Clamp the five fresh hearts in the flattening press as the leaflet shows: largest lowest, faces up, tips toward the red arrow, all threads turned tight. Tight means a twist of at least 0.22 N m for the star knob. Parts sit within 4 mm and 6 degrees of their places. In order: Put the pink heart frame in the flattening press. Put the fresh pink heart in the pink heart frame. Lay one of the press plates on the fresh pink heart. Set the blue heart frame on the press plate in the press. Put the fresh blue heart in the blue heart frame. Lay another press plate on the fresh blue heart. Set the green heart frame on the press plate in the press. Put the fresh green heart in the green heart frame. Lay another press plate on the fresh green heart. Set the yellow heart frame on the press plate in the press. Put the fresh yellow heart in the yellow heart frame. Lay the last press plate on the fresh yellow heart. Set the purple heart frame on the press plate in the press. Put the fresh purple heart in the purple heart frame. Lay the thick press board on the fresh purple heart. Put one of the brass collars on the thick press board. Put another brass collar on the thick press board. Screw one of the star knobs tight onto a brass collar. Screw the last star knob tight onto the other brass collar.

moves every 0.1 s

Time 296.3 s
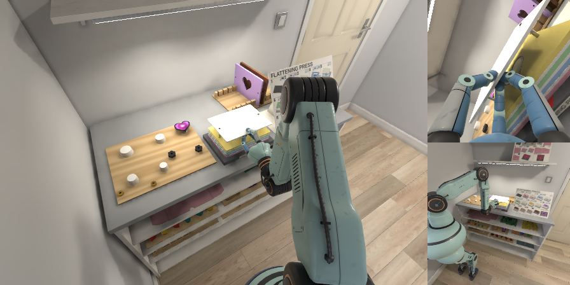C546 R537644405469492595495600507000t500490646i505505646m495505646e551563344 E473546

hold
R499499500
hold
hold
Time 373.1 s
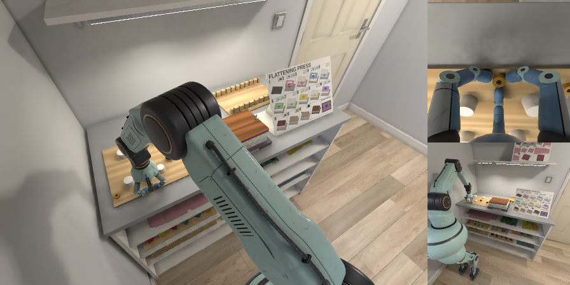C546 R439673357500600500400500502027t500479632i519511632m481511632e487552314 E473546

Rt500503500i496498500m504498500
Ri496498501m504498501
Rt500503501m504498501
Rt500503501i496498501m504498501
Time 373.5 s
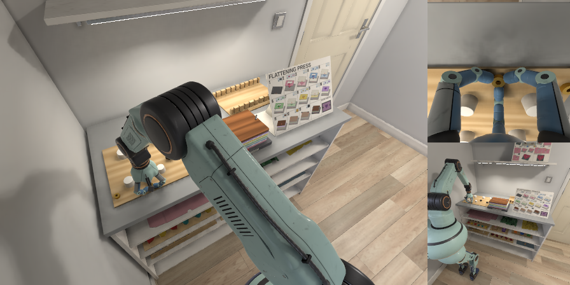C546 R438672357500600500400500502018t500482633i515509633m485509633e487552314 E473546

Rt500499500i499500500m501499500
Rt500501498i497498497m503498497
Rt500503497i494496495m506496495
R501499499t500505497i493496495m507496495
R501490499t500504498m506497497
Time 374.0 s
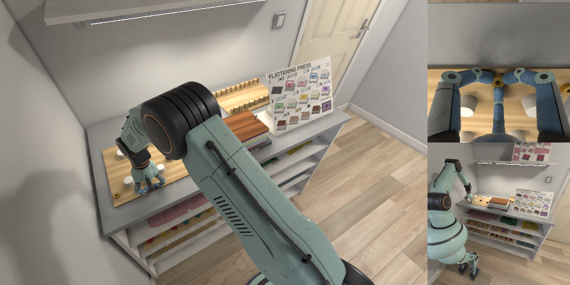C546 R439672356500600500400500502016t500482632i514508631m487508632e487551314 E473546

R502483501i495497497
R507481505
R515481512
R528480521
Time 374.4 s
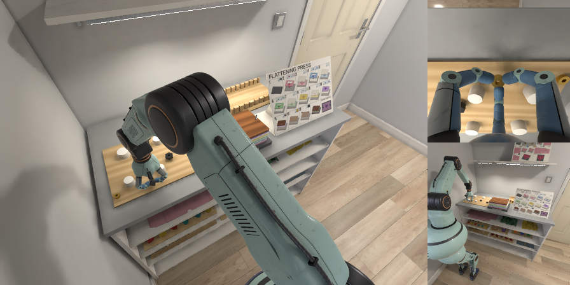C546 R442665359500600500400500502016t500483632i514508631m487508632e491546313 E473546

R538478528
R543477532
R545478534
R545478535
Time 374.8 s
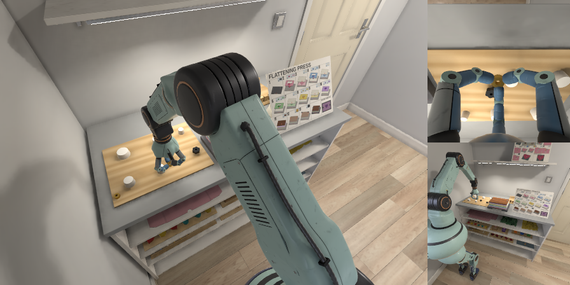C546 R460655372499600500400499502016t500483632i514508631m487508632e502540317 E473546

R545478535
R545478534
R546478535m505496497
R546477535501500499500
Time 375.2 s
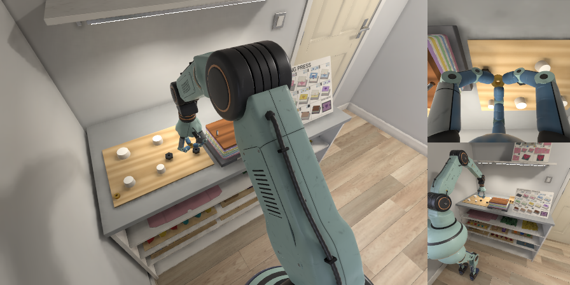C546 R480645388499600500400499502016t500483632i514508631m487508632e514538321 E473546

R545478534
R544479533
R541483531
R530494523
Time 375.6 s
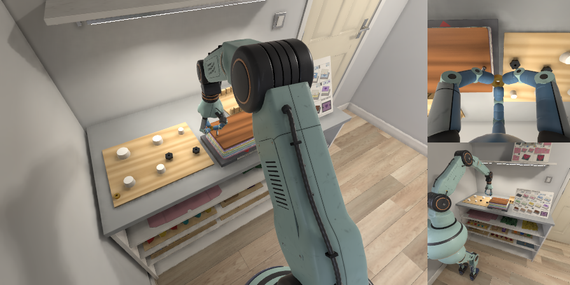C546 R500636402500600500400500501016t500482632i514508631m487508632e523539326 E473546

R517504513
R506505505
hold
hold
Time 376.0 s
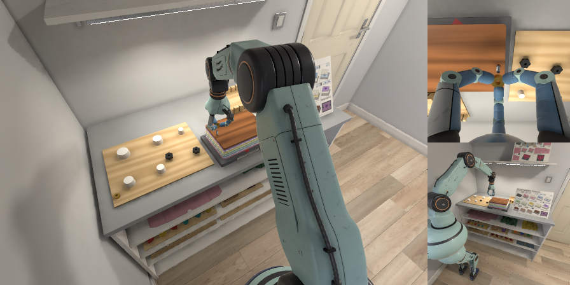C546 R504637406500600500400500501016t500482632i514508631m487508632e525541328 E473546

hold
R500509500
R500516500
R500515500
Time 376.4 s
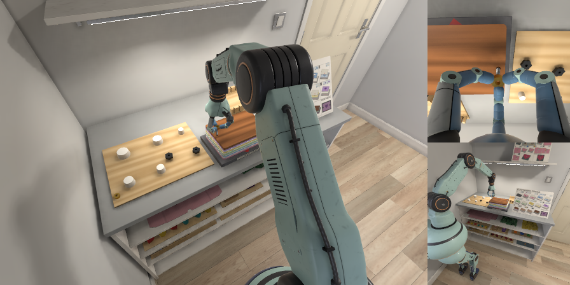C546 R504640406500600500400500501016t500482632i514508631m487508632e524542329 E473546

R500510500
R500505500
hold
hold
hold
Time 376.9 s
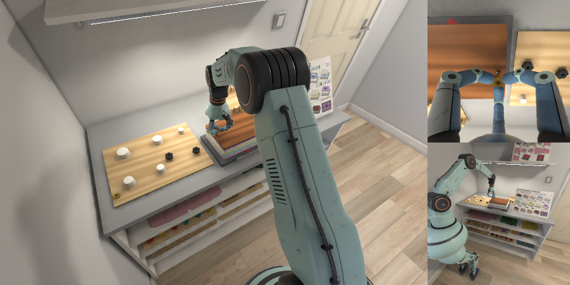C546 R504643406500600500400500501016t500482632i514508631m487508632e524543330 E473546

R499502500
R499504501
R500505501
R500505500
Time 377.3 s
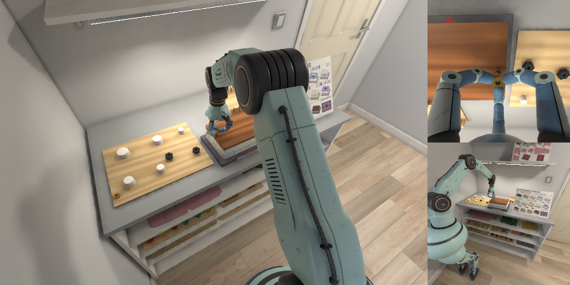C546 R504645406500600500400500501016t500482632i514508631m487508632e524544330 E473546

R500505499
R500505500
R500505501t500504497i496496498m505496496
R500505501
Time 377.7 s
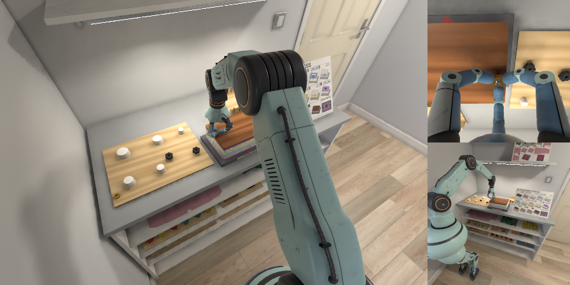C546 R504647406500600500400500501016t500483631i514507632m487508632e524545331 E473546

R500505500
R500505500
R500505500
R500504500
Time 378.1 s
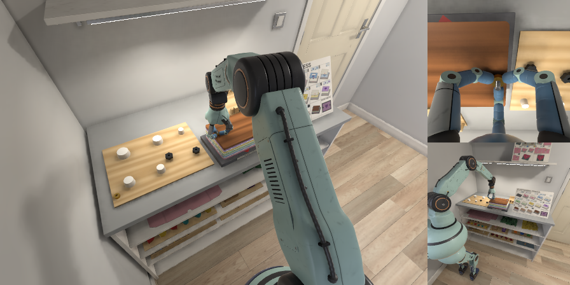C546 R504649406500600500400500501016t500482631i514507632m487508632e523546332 E473546

R500503500
hold
hold
Rt500503499i496498498m503497498
Rt500501499i499499499m501499499
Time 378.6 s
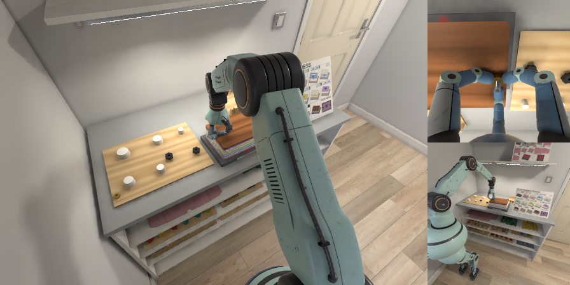C546 R504650406500600500400500501016t500482631i514507632m487507632e523546332 E473546

R500500500t500499500i501500500m499501500
Rt500497500i503502500m497502500
Rt500495500i505503500m496503500
Rt500493500i507505500m493504500
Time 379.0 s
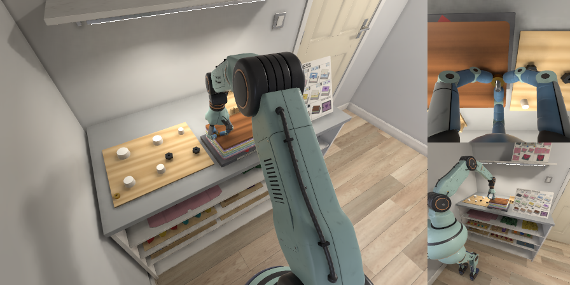C546 R504650406500600500400500501022t500479632i516508632m484509632e523546332 E473546

Rt500496501i505504501
Rm496502501
hold
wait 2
R500499500
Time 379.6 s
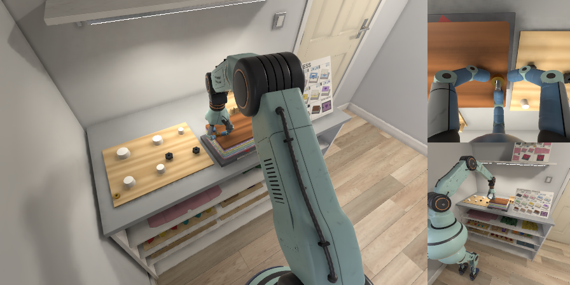C546 R504650406500600500400500501032t500475632i521512632m479512632e523546332 E473546

R500496500i501501501
R500487500
R498478499
R492477495
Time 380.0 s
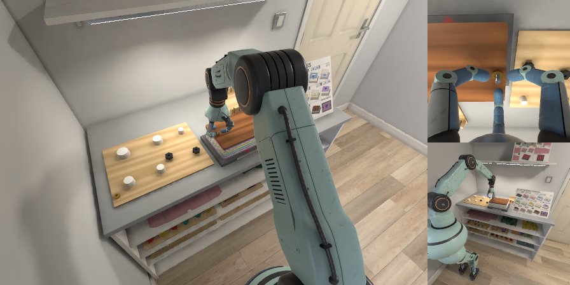C546 R504644406500600500400500502033t500475633i522513633m479512633e524543330 E473546

R483482489
R469492481
R458503473
R452509469
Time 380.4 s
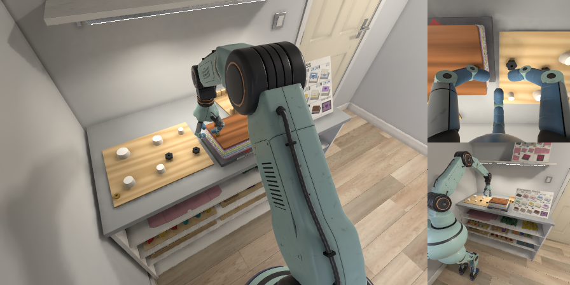C546 R491640398500600501400500502033t500475633i522513633m479512633e518539325 E473546

R451510468499500500500
R451510468
R451510469
R451510468
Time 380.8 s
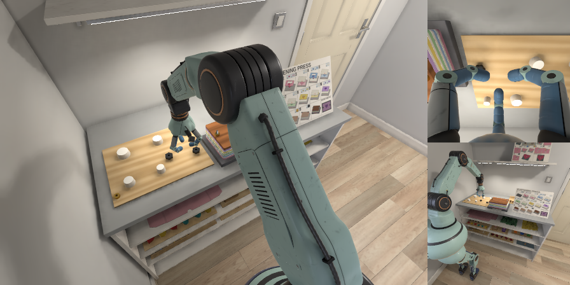C546 R469645384501600500400501502033t500475633i522513633m479512633e508539319 E473546

R452510468
R451510468
R451510469
R452510469
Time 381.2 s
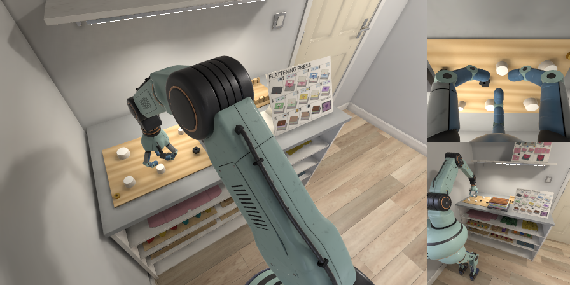C546 R450649372501600500400501502033t500475633i522513633m479512633e497542314 E473546

R452510469
R451510469
R451510468499500501500
R452510469
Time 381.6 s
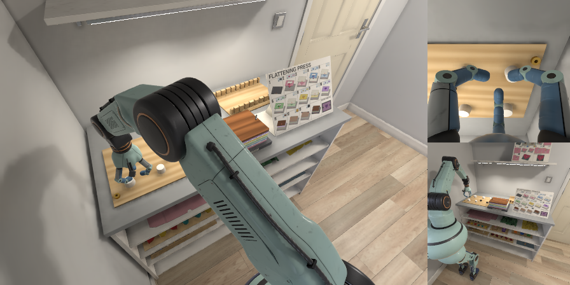C546 R426654356501600500400501502033t500475633i522513633m479512633e485549309 E473546

R454510470
R463508476
R474505483
R487502491
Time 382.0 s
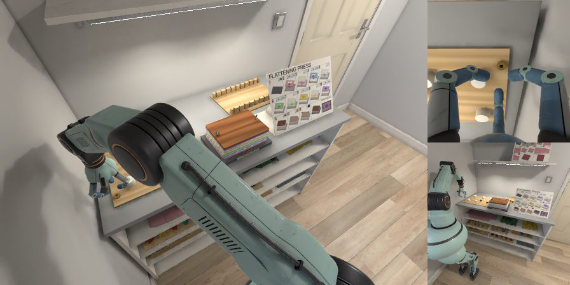C546 R411657346501600500400501502033t500475633i522513633m479512633e476557305 E473546

hold
hold
R500500501
hold
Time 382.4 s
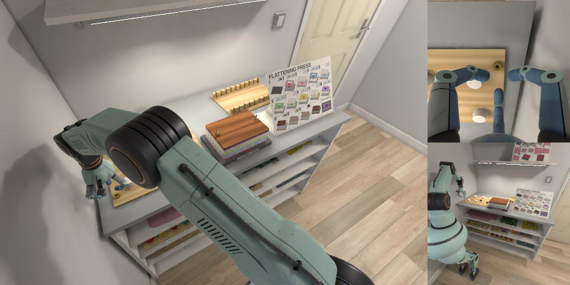C546 R409657345500600499400500502033t500475633i522513633m479512633e475557304 E473546

R500502500
R501510502
R502519503
R501521503501500500500
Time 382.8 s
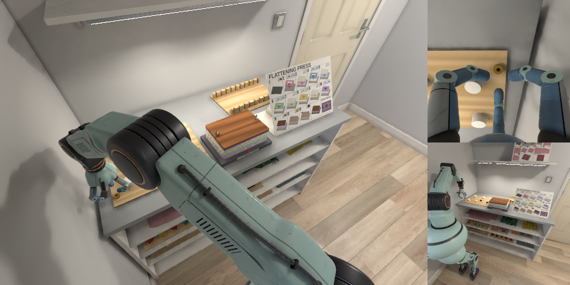C546 R409663345500600500400500502033t500475633i522513633m479512633e475559305 E473546

R500518501
R500516500
R500515500
R500514500
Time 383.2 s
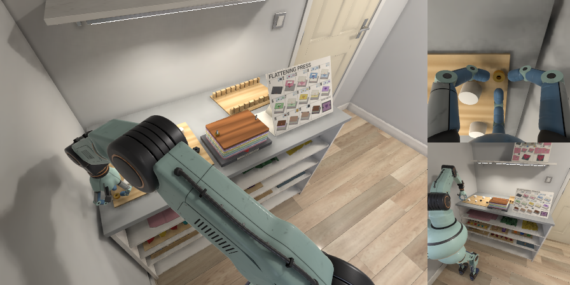C546 R409670346500600500400500502033t500475633i522513633m479512633e473563306 E473546

R500513500
R500509500
hold
hold
R500501500t500505500i496498500m504498500
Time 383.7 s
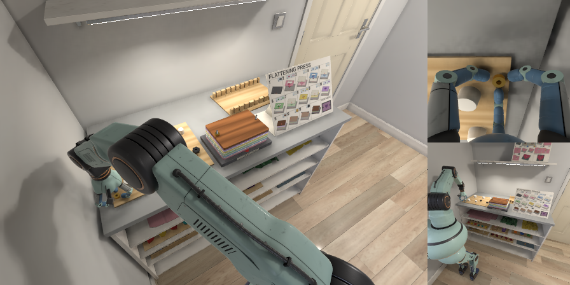C546 R409673346500600500400500502033t500475632i521512632m479512633e472565307 E473546

hold
R499500500m504498500
R499499500t500503500i496498500m504498500
R500491500t500503500i496498500m504498500
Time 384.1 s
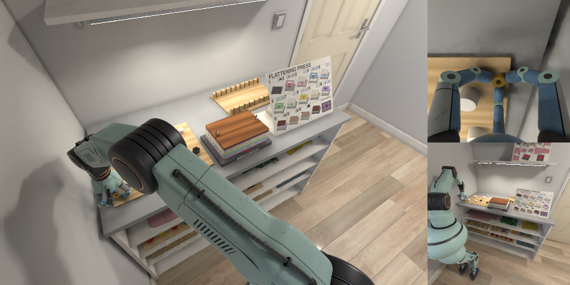C546 R409672346500600500400500502024t500480632i518510632m483510632e472565306 E473546

R502483501t500503500i496498500m504497500
R507479503500500501500t500503500i496497500m504497500
R514480507499499501500t500504500i496497500m504497500
R525476515499498502500t500504500i496497500m504498500
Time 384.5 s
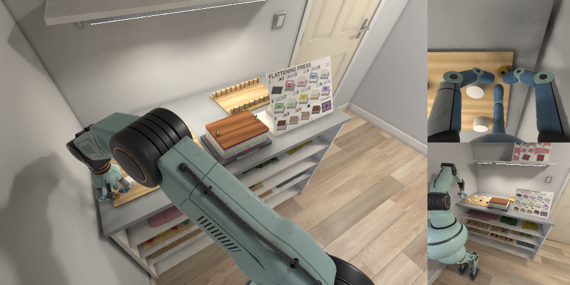C546 R412664347499600500400499501014t500484632i513507632m488507633e476558307 E473546

R537472522499497502500t500504500i496498500m505498500
R544470525499497502500t500504500i496498500m505498500
R547471526499497502500t500504500i496498500m504497500
R549473529499497501500t500504500i496498500m504497500
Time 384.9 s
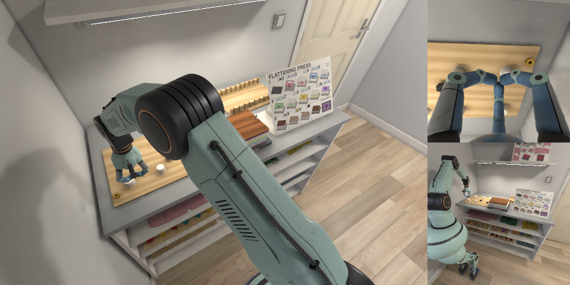C546 R430652357495600499400495497003t500489632i508505633m493504633e490544310 E473546

R549477531500498500500t500505500i496497500m504498500
R549481531500499500500t500505500i496498500
R550484532t500501500i499499499m502499499
R551487533499501499500t500503497i495497496m505497496
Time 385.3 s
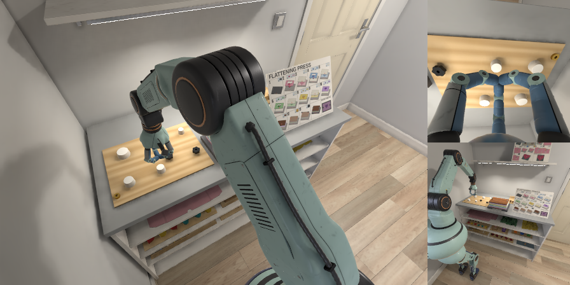C546 R452643371494600498400494495000t500492634i507504634m494504634e503537313 E473546

R551489534499501498500t500503497i495497496m506496496
R550491534500501498500m506497496
R550493534500502498500
R551495535500502497500
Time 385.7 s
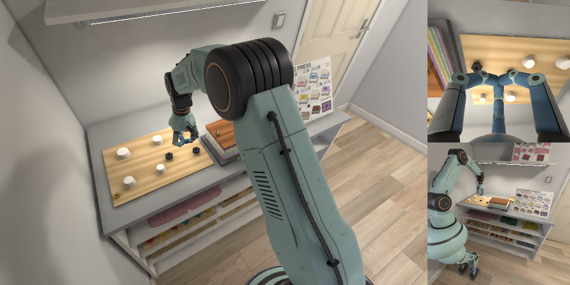C546 R475639386495600497400495497000t500492633i507503633m494503634e513536319 E473546

R551495535500502497500
R551496535500502497500
R551496535500502498500
R551496534501502498500
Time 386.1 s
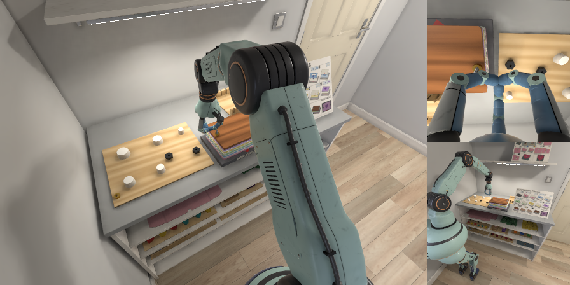C546 R497636402498600496400498500000t500492633i507503633m494503634e522541327 E473546

R552496533501502498500i496498497
R552496532501502498500m505497496
R553496532
R553497531t500502498
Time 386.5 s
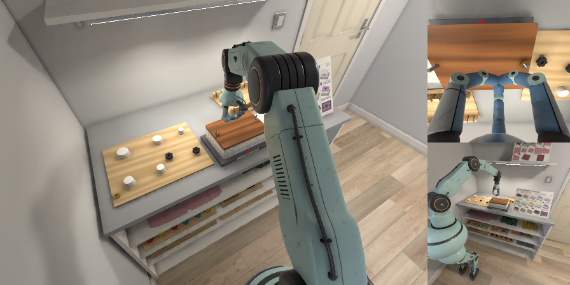C546 R520634416500600497400500502000t500492633i507504633m494503634e532548335 E473546

R554497531502500500500
R553497530m504497497
R550498527502500500500
R537506520m504498497
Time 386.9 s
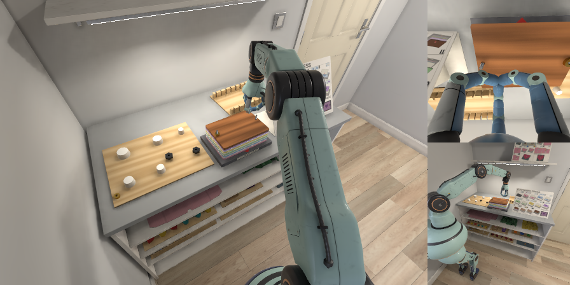C546 R544633429499600499400499502000t500492632i507503633m494503634e543560343 E473546

R523512512i497498498
R509509505
R502503501
hold
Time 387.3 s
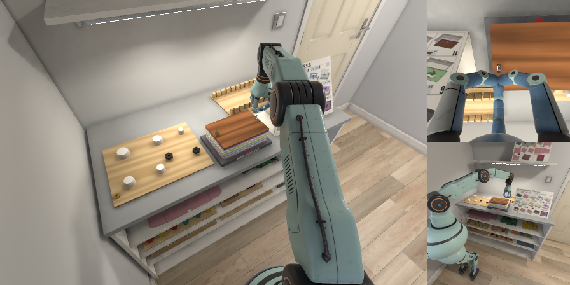C546 R550637432500600500400500502000t500492632i507503633m494503634e546566346 E473546

hold
R491500495t500502499m503498497
R480500488t500497499i502501498m498501498
R466499480t500488501i510506499m490506499
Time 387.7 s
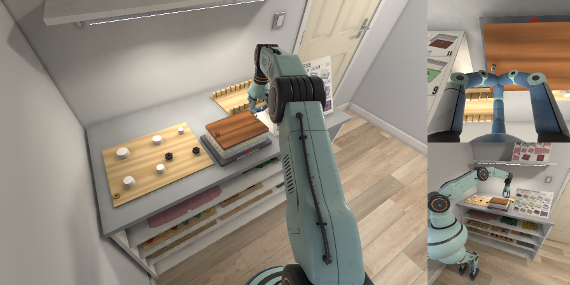C546 R547637430500600500400500502000t500492632i507503633m494503633e544561344 E473546

R456499473t500484501i516509500m484509500
R451499470t500486501
R449500469500500500500
R450500469i503502500m496502500
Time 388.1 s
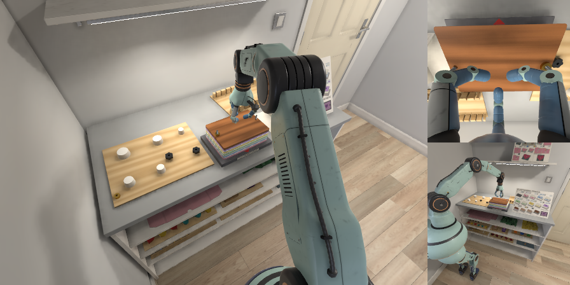C546 R525637417500600500400500502033t500475633i522512633m479511633e534547335 E473546

R449499469
R449499469t500500499
R450500469m501500500
R450500469t500501500i499500500
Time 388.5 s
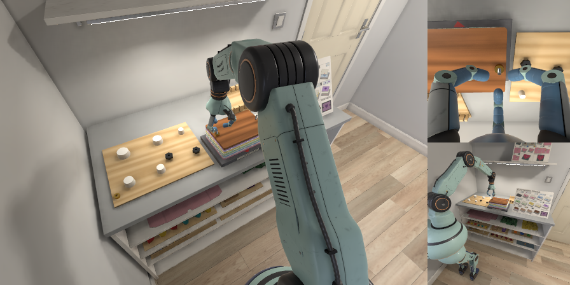C546 R502637403500600501400500502034t500474632i522512633m478512633e524539326 E473546

R450500469
R449501469
R450502469
R450502469
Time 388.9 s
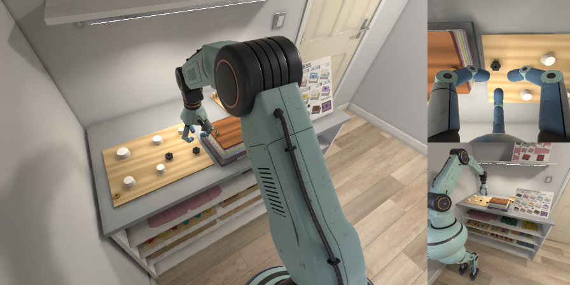C546 R480637390501600501400501502033t500475633i521512632m479512633e514536319 E473546

R450504469
R449505470
R449507469
R450508470
